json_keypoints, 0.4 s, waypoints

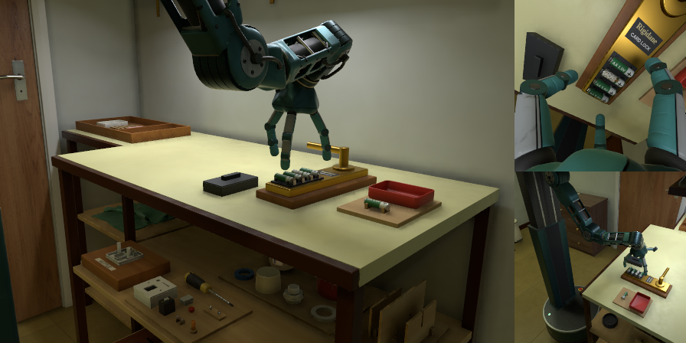R 519 163 91, -1 7 -100, 13 -99 -7, 116, tips 0 -47 153, 70 41 154, -61 35 152. Base. Camera -121 -524 288, 60 76 -24, 78 -62 0
{"arm": {"points": [520.9, 154.5, 211.2, 510.6, 230.3, 96.4, 527.9, 96.0, 86.5], "thumb": [0.0, -46.8, 153.0], "index": [70.2, 40.5, 154.2], "middle": [-61.1, 35.3, 152.5]}, "base": [0.0, 0.0, 0.000]}

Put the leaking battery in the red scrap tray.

{"arm": {"points": [523.1, 149.3, 211.6, 514.6, 225.4, 96.9, 529.5, 90.5, 87.0], "thumb": [0.0, -46.7, 153.0], "index": [70.2, 40.1, 154.3], "middle": [-61.5, 35.4, 152.8]}, "base": [0.1, 0.0, 0.000]}
